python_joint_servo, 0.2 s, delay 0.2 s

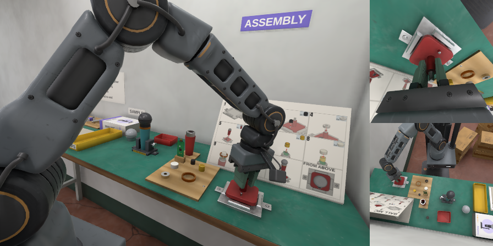R joints 48 26 98 9 56 -93, 390 -334 61, 10 8 -99, -64 77 0, 19. Torso joints 377. Base. Camera -63 -305 319, 92 31 -25, 34 -94 7
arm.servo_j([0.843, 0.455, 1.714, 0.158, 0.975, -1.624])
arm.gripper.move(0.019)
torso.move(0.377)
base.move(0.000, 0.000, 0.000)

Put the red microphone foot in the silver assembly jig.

arm.servo_j([0.843, 0.467, 1.721, 0.160, 0.955, -1.629])
arm.gripper.move(0.000)
